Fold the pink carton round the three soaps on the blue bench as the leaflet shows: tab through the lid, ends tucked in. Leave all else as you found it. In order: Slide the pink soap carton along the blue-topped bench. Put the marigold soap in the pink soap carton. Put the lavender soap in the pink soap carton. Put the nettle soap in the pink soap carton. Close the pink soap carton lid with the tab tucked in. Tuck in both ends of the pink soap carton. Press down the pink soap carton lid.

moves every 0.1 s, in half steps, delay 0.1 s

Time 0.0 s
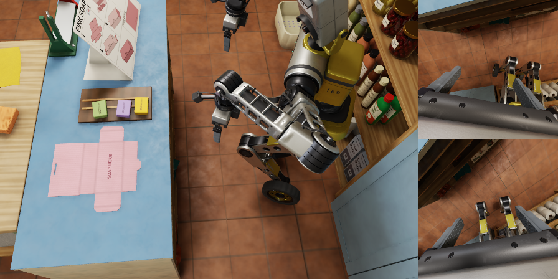C563 R526743480500600500534500594110e559699544 L517742387500600500534500594110e572695341

hold
B500500503
B502500511
B503500523
B505500535
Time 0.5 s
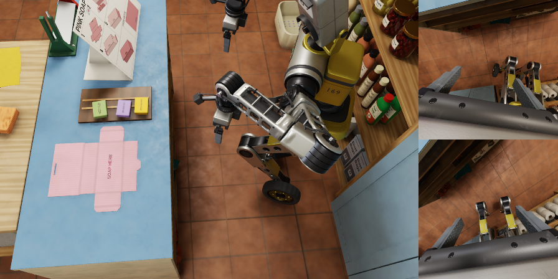C563 R525743479500600500532500595110e557699544 L518742385500600500532500595110e573695341

L502500499 B506500546
R499500498 B508500555
B509501563
L500500497 B510501569
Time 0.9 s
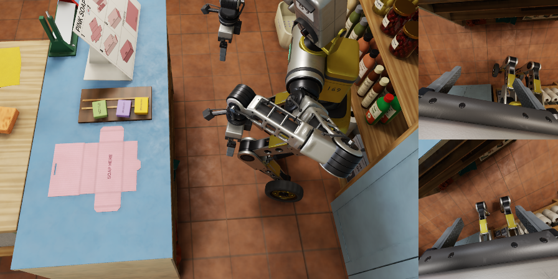C563 R520743467500600500518500598110e543699537 L526742374500600500518500598110e586695338

B510501574
R502500499 B511501578
B511501579
B511500579
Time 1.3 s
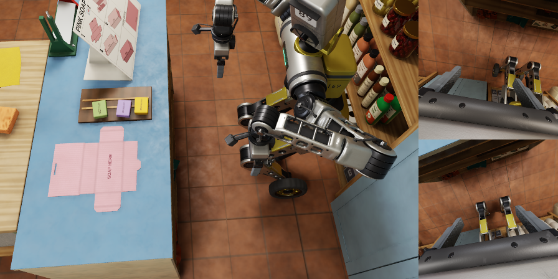C563 R514743448500600500495500600110e522699522 L541742358500600500495500600110e607695337

B511500576
B510501573
B509501567
B508501560
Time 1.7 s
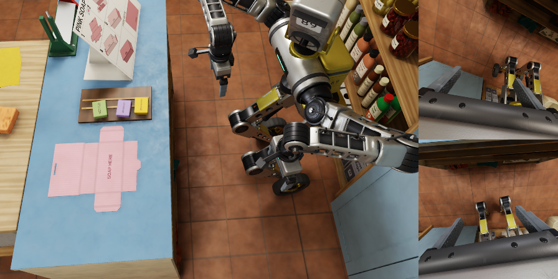C563 R513743428500600500473500596110e504699502 L560742347500600500473500596110e629695341

B507500551
R498500501 L498500501 B506500541
B505500531
L498500501 B503500519
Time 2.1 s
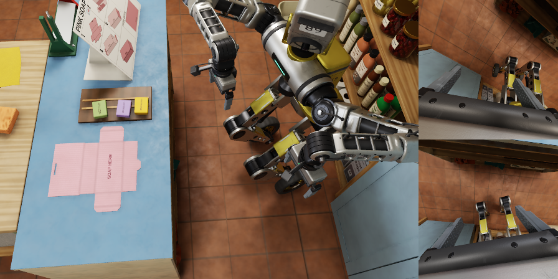C563 R515743416500600500460500591110e494699486 L573742342500600500460500592110e643695347

B501500508
R500500503 L498500501
B500500502
B500500504
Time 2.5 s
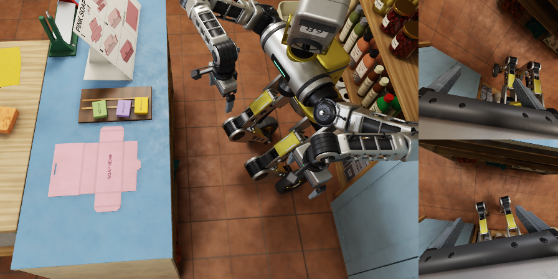C563 R515743414500600500457500590110e493699482 L574742341500600500458500591110e646695349

B501500506
B501500507
B501500508
B502500509
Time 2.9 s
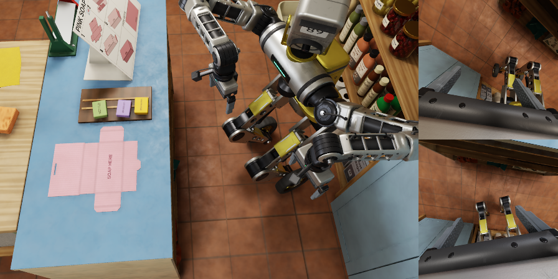C563 R515743413500600500456500590110e492699480 L576742341500600500456500590110e647695349

B502500511
B502500512
B502500513
B502500514
